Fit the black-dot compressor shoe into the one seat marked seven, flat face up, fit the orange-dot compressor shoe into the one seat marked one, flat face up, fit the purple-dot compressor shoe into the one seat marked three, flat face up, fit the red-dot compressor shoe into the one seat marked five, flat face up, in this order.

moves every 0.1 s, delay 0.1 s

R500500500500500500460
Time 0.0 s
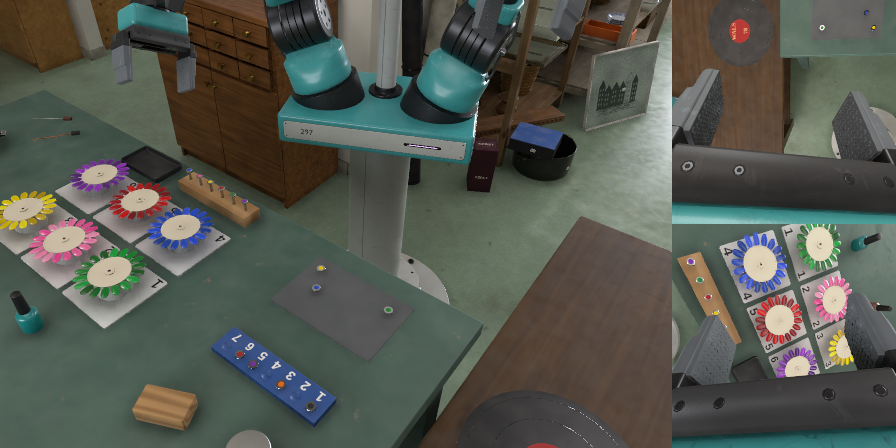C540 R427595449502579439431457442094 L552561411473580446435526572094

R501500498500500500460
R503500495500500499460
R507501488501500499460
R511503482501501498462
R515506475501501497500
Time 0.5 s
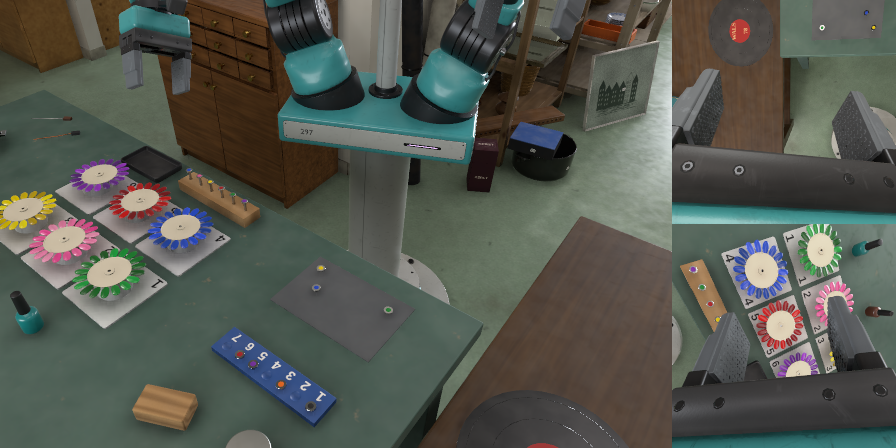C540 R429595445503580440430458442062 L552561411473580446435526572094

R519509469502501497500
R522513464503501496500
R524515460503501496500
R527518455503502495500
R529520453502503495500
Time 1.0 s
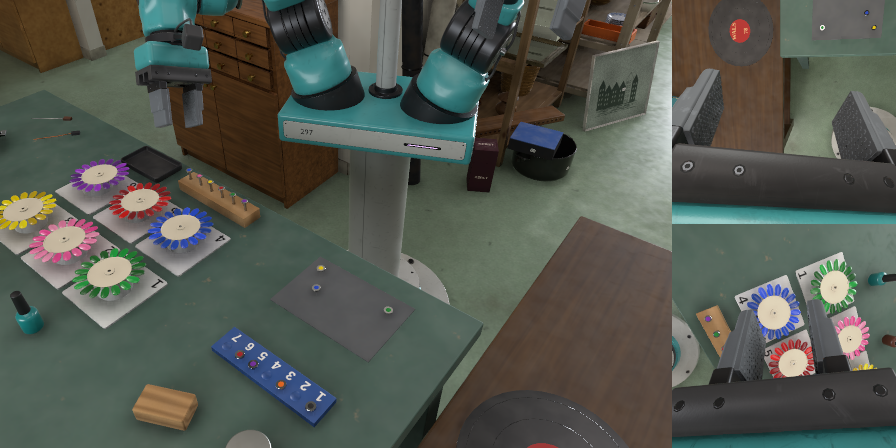C540 R441602426508582443426466441038 L552561411473580446435526571094

R531523449502503494500
R531522448502502494500
R532523446503502494500
R533524445502503494500
R533526444502504493500
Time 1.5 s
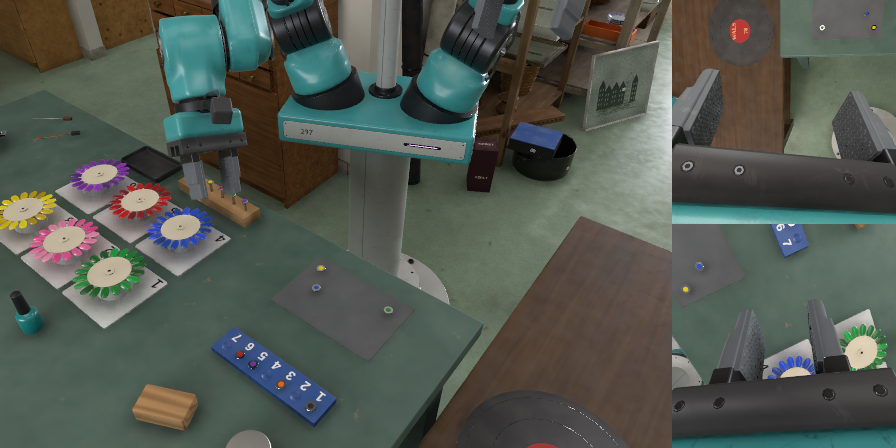C540 R458614398514584447420478444038 L552561411473580446435526571094

R533525445501504493500
R532524447501503494500
R530524448501503494500
R529523451500503494500
R527521454500503494500
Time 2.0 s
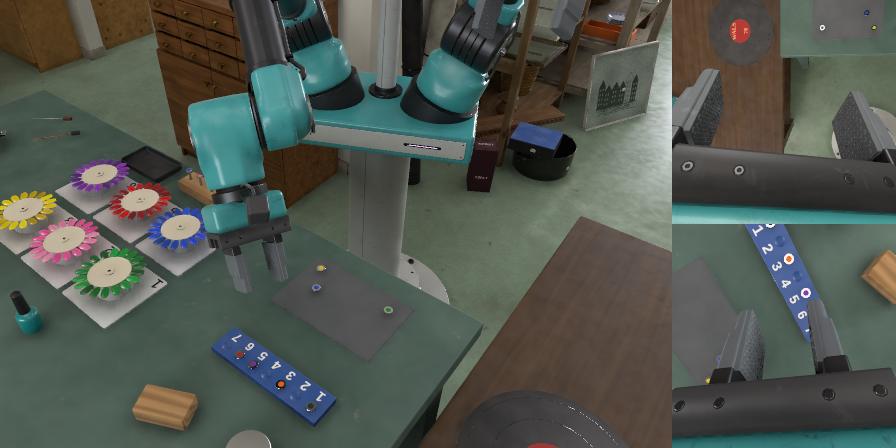C540 R475628368521583449415490449038 L552561411473580446435526571094

R524519459499503494500
R522519463499503494500
R518516469498502496500
R515515473498502497500
R511512480499502497500
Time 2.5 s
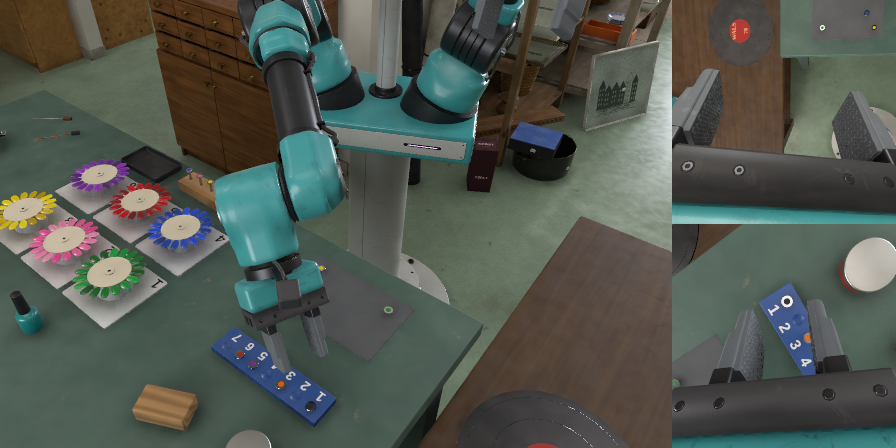C540 R487638348527580447412498453038 L552561411473580446435526571094

R507511487
R503508493499500499500
R501507497
R500504499
R500502500
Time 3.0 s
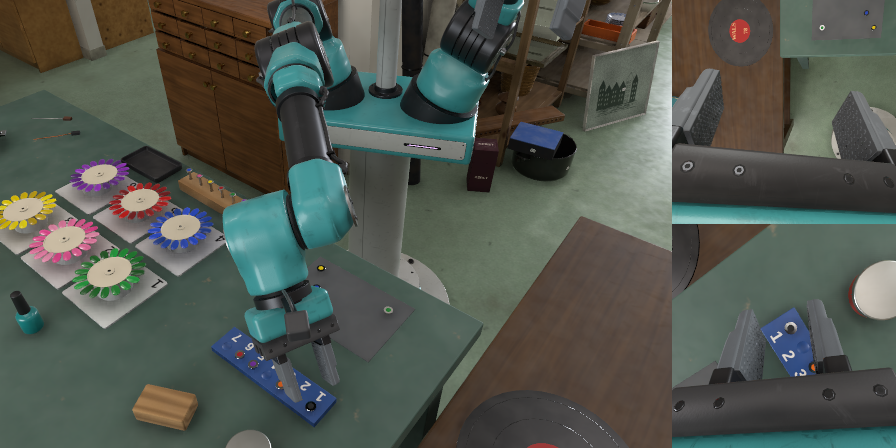C540 R490643343528579446411500454038 L552561411473580446435526572094

hold
hold
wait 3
R501506499500500500482
R501511497
R501516497
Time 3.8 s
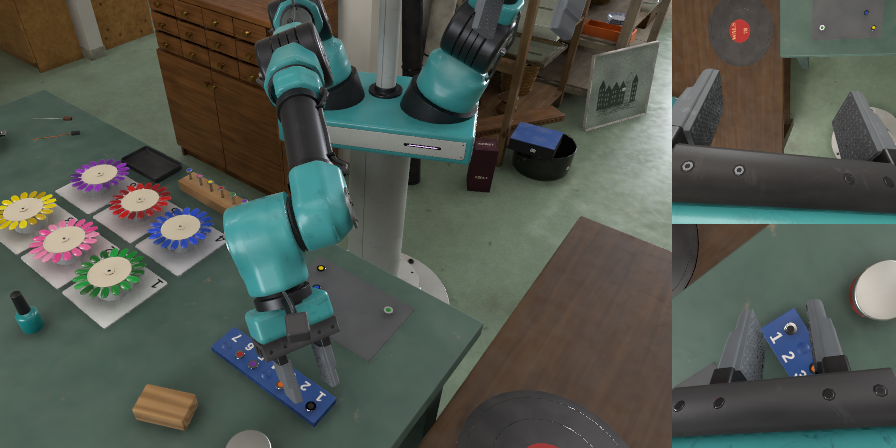C540 R490643343528579446411500454037 L552561411473580446435526572094

R501517497
R500516498
R500513500
R500508500
R500504500
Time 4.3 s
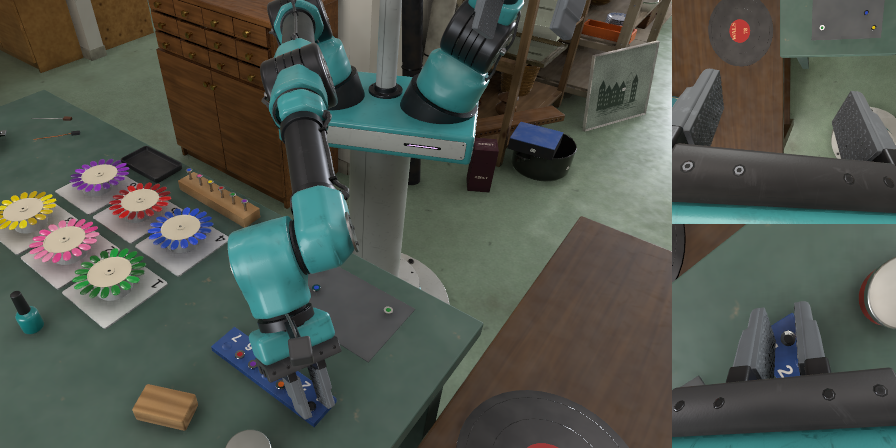C540 R490652342528579446411500454020 L552561411473580446435526572094

hold
hold
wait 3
R500500500500500500497
hold
R500500500500500500497
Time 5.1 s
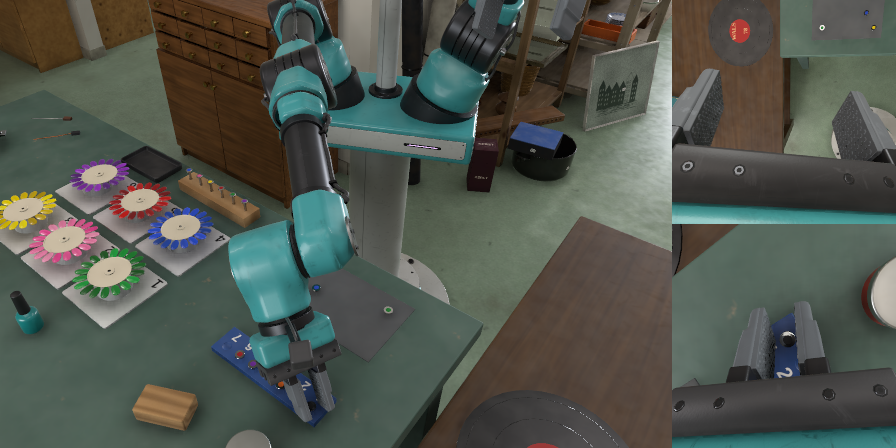C540 R490653342528579446411500454017 L552561411473580446435526572094

hold
R500500500500500500497
hold
R500498500
R500494500
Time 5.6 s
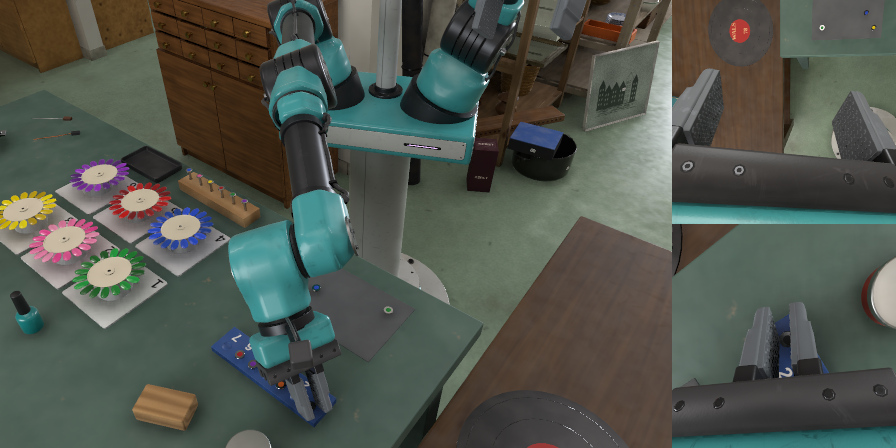C540 R490653342528579446411500454013 L552561411473580446435526572094

R497491502
R491490507
R482492514
R473496521
R467498527
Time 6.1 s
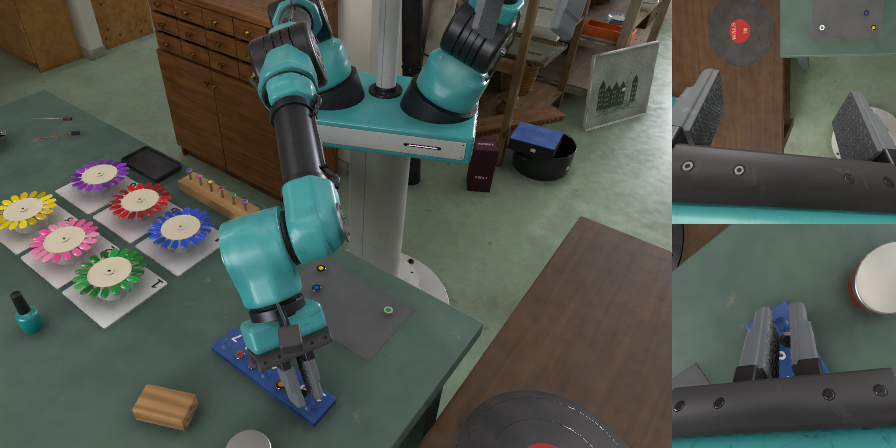C540 R486649345528579445411500454013 L552561411473580446435526572094

R462499531
R461500531
R463500530
R469501525
R478505517
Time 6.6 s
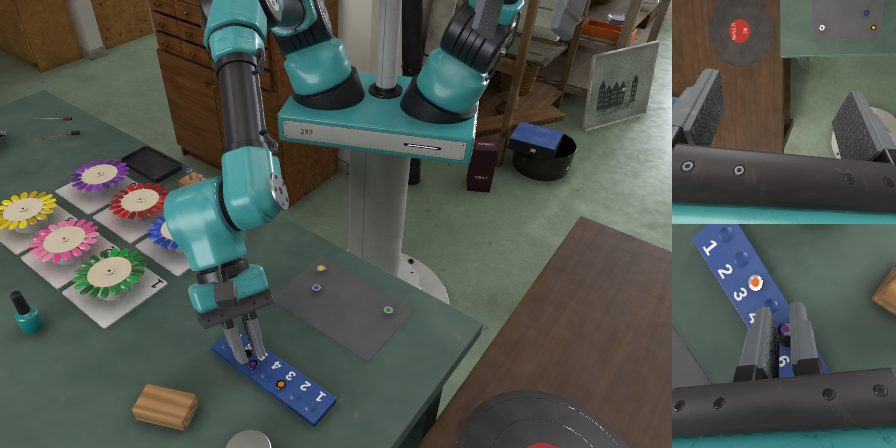C540 R467649361528579445411500454013 L552561411473580446435526572094

R486507511
R494506505
R499503501
hold
hold
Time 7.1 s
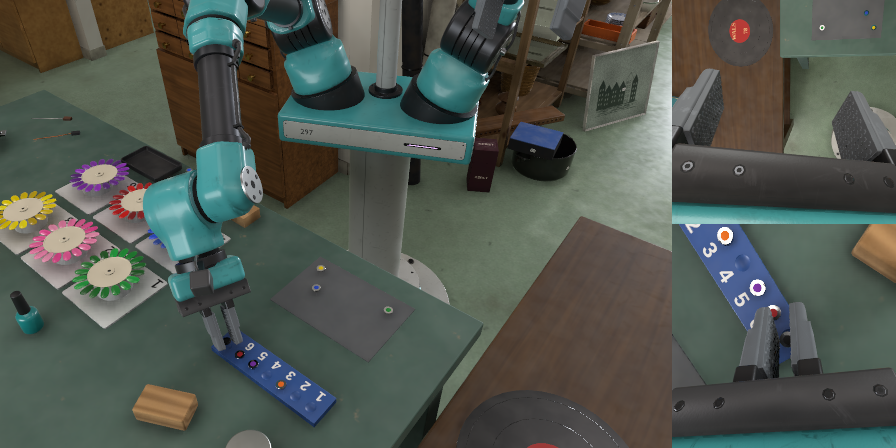C540 R460651367528579445411500454013 L552561411473580446435526572094

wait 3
R500502499
R500505499
R500505500
R500503500
hold
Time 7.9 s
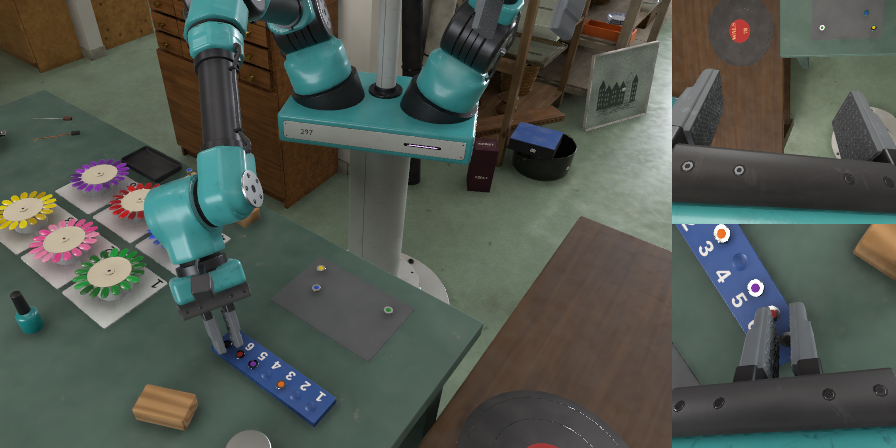C540 R460652367528579446411500454013 L552561411473580446435526572094

R500501500500500500507
hold
hold
hold
hold
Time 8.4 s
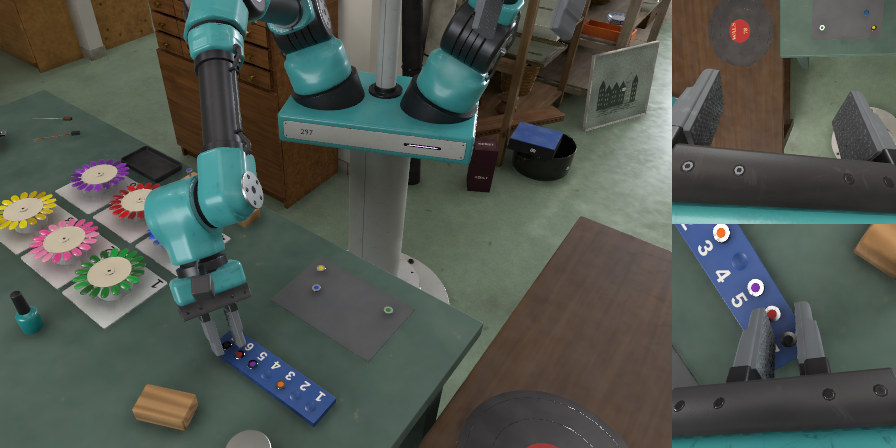C540 R460653367528579445411500454020 L552561411473580446435526572094

hold
hold
R500496500
R501492499
R506489495
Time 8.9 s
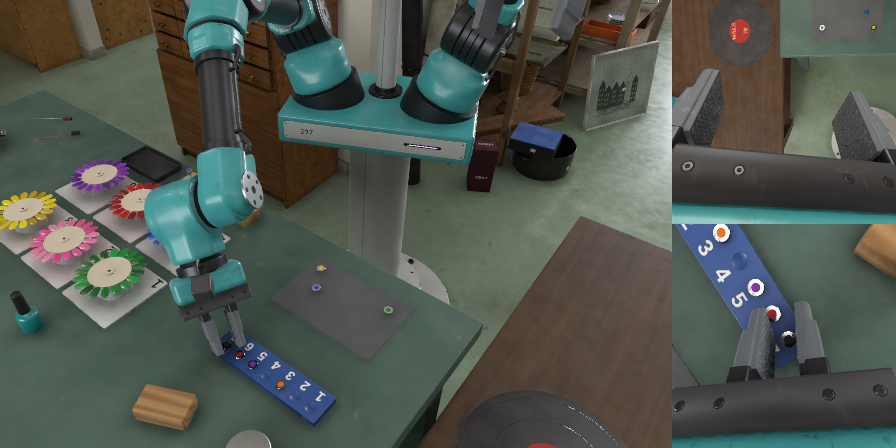C540 R460653367528579446411500454020 L552561411473580446435526572094

R513491490
R523494483
R529499477
R531500474
R530501476
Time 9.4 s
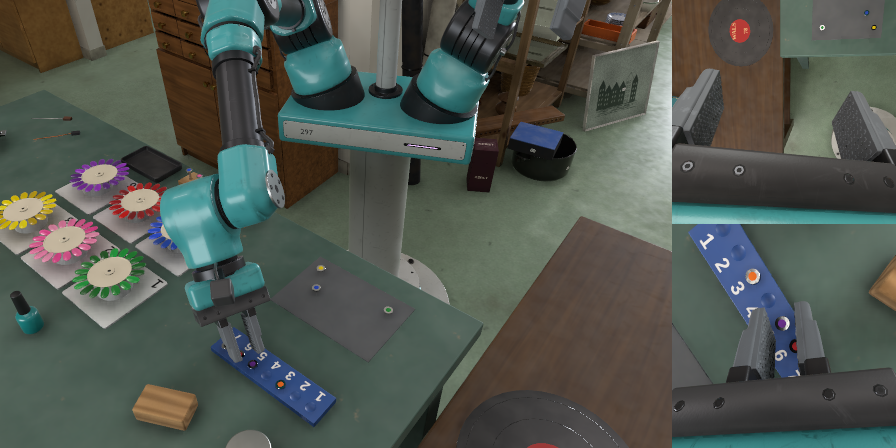C540 R467649361528579446411500454020 L552561411473580446435526571094

R525503480
R517506486
R508506493
R503504498
hold
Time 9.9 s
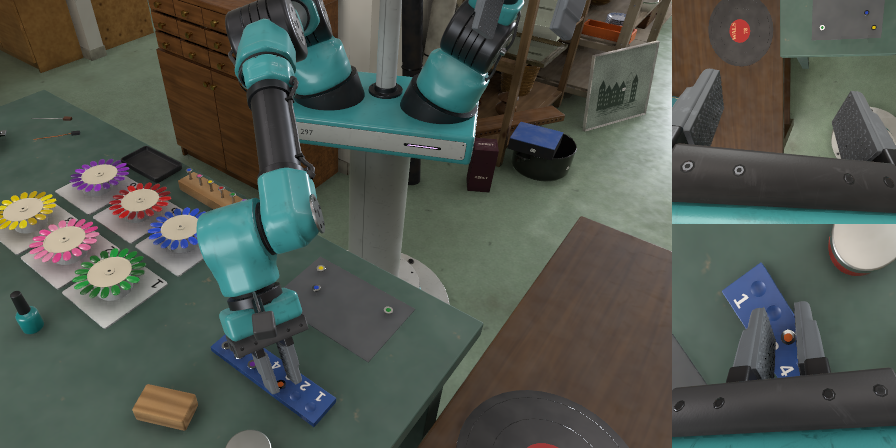C540 R480651350528579446411500454020 L552561411473580446435526572094

hold
hold
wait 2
R500502500
R500504500
R500505500
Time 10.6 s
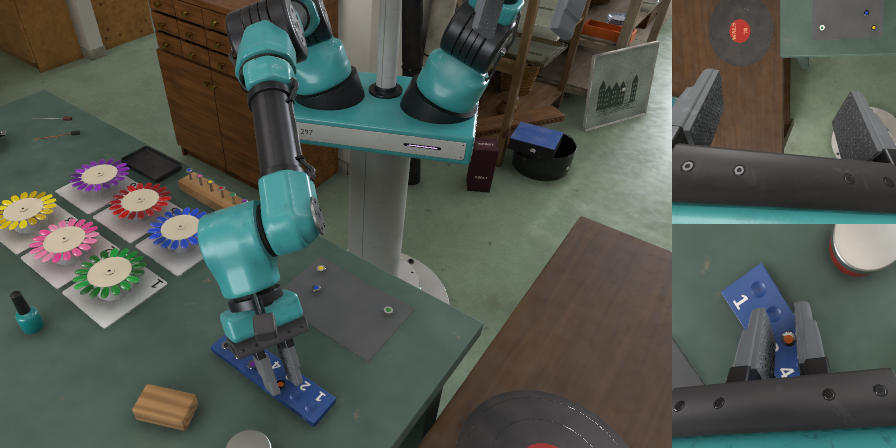C540 R480651350528579446411500454020 L552561411473580446435526572094

R500503500
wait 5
R500500500500500500497
R500500500500500500496
hold
hold
hold
hold
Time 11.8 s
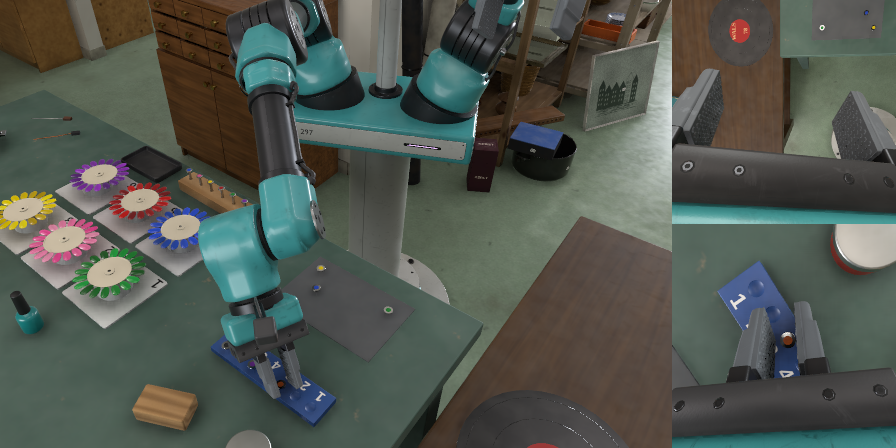C540 R480653350528579446411500454020 L552561411473580446435526572094

R500500500500500500497
hold
R500500500500500500497
hold
R500498500
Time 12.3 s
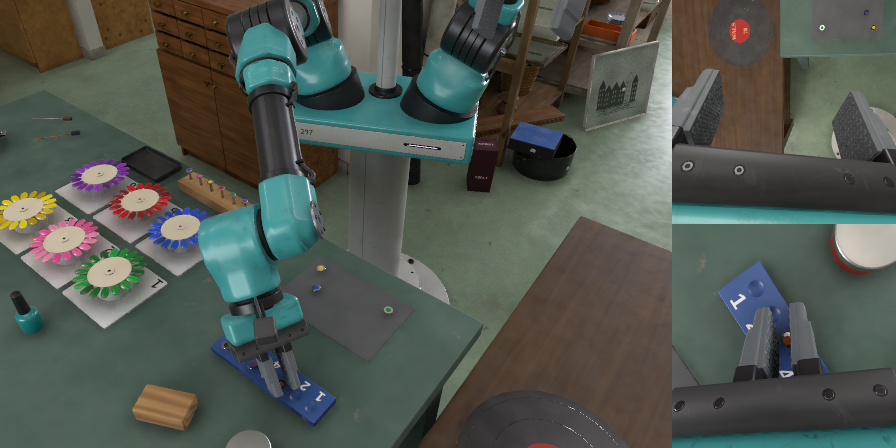C540 R480653350528579446411500454013 L552561411473580446435526572094

R500494500500500500496
R503491498500500500509
R508490494
R514493489
R518497485
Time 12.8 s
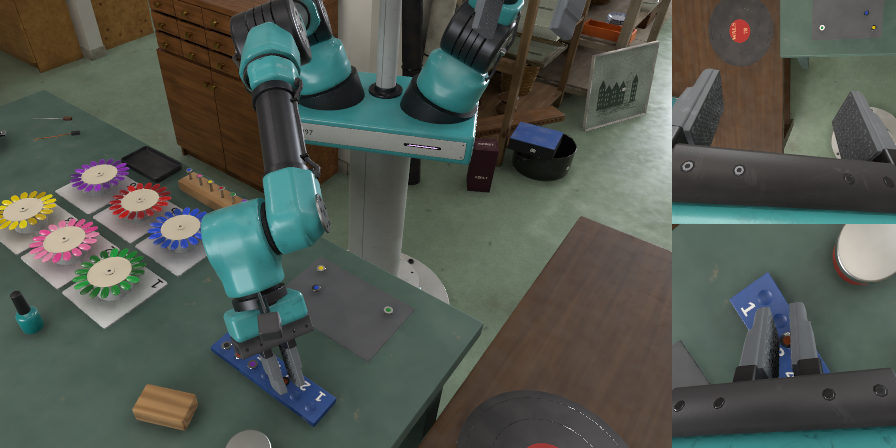C540 R483649348528579446411500454013 L552561411473580446435526572094

R519502485
R516505487
R510506491
R504506496
R500503499
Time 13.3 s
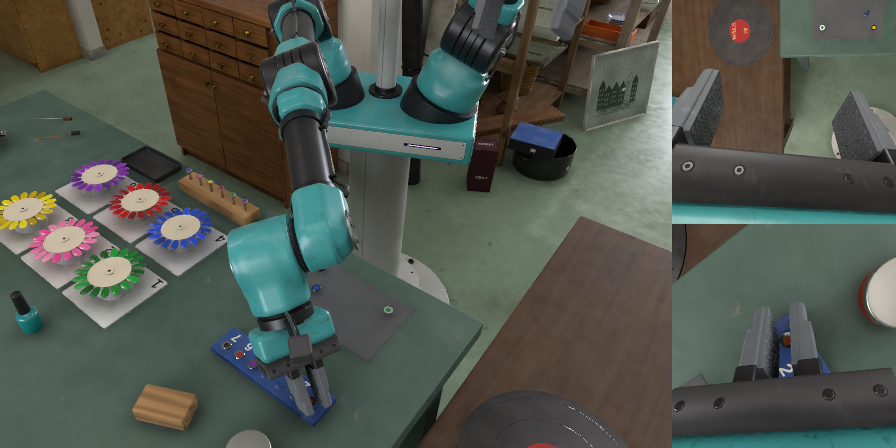C540 R490651342528579446411500454013 L552561411473580446435526572094

hold
hold
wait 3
R500502500
R500504500
R500504500
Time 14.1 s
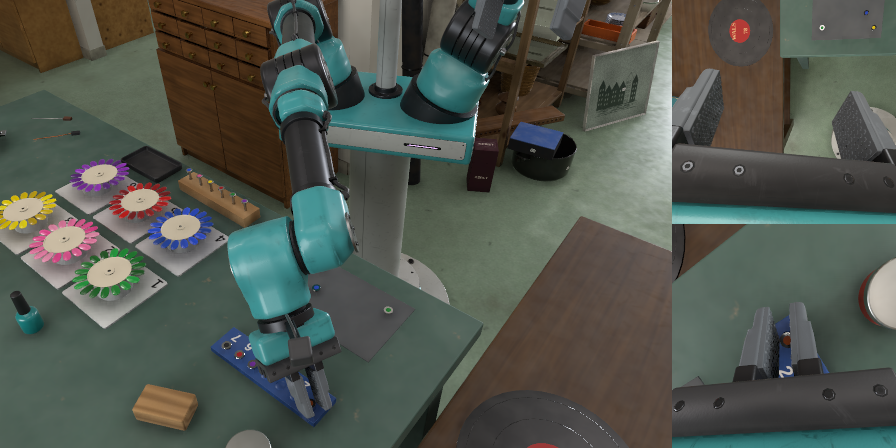C540 R490651342528579446411500454013 L552561411473580446435526572094

R500502500
hold
R500500501500500500510
R500500501500500500507
R500500500
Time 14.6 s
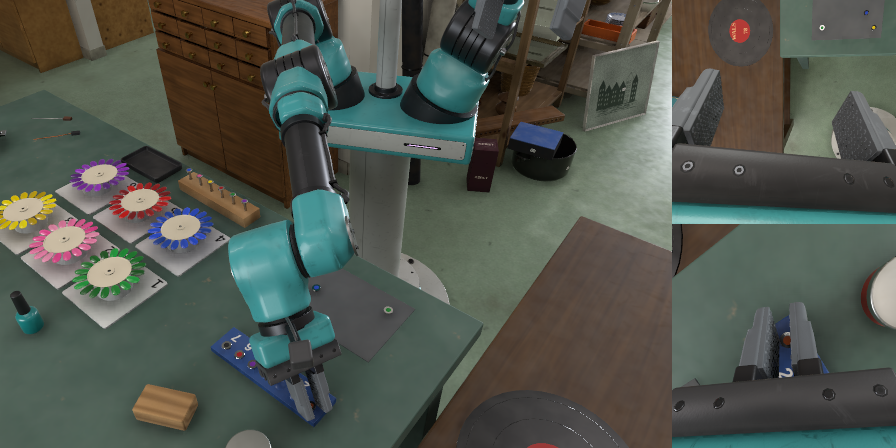C540 R490653342528579446411500454013 L552561411473580446435526572094

hold
hold
hold
hold
hold
R500496500
